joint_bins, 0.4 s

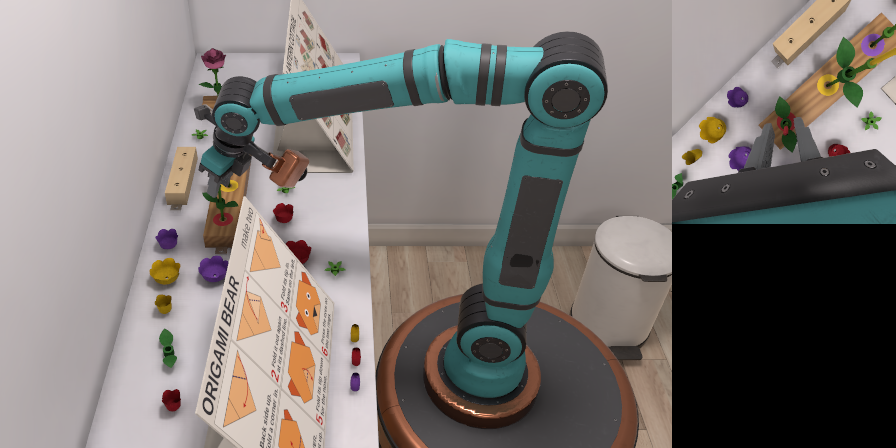R joints 6 -7 114 -8 54 -158, 638 -82 125, 31 -14 -94, -41 -91 0, 29. Base. Camera 297 1019 1048, 7 -74 -67, -100 -10 0

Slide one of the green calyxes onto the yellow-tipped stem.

131 124 115 129 146 127 67 128 128 128
